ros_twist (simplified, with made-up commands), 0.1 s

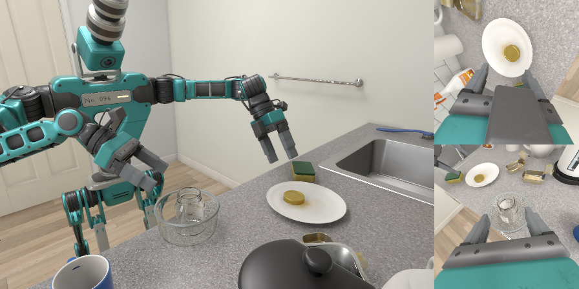R 502 -8 142, 55 62 -56, 75 -66 0, 76. L 569 333 126, 50 10 -86, -86 12 -49, 76. Camera 1008 -189 409, -77 53 -35, 57 82 -1

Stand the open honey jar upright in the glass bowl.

right_twist: {linear: {x: -0.007, y: -0.005, z: 0.008}, angular: {x: -0.01, y: 0.02, z: -0.02}}
right_gripper: {position: 0.076}
left_twist: {linear: {x: 0.000, y: 0.000, z: 0.000}, angular: {x: 0.00, y: 0.00, z: 0.00}}
left_gripper: {position: 0.076}
